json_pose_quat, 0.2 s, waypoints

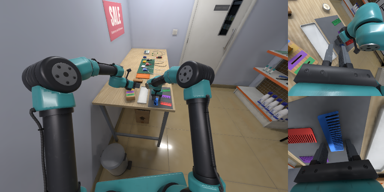R 691 -183 12, 0 -1 -100, 23 97 -1, 52. L 696 -16 168, 34 -80 -49, -80 -52 30, 20. Camera 53 -8 626, 74 -7 -67, -9 -100 0
{"right": {"position": [0.691, -0.183, 0.012], "rotation": [0.001, 0.117, 0.993, -0.006], "gripper": 0.052}, "left": {"position": [0.696, -0.016, 0.168], "rotation": [0.349, 0.792, -0.343, 0.366], "gripper": 0.020}}

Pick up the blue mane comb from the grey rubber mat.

{"right": {"position": [0.692, -0.183, 0.012], "rotation": [-0.002, 0.112, 0.994, -0.002], "gripper": 0.010}, "left": {"rotation": [0.349, 0.792, -0.343, 0.365]}}
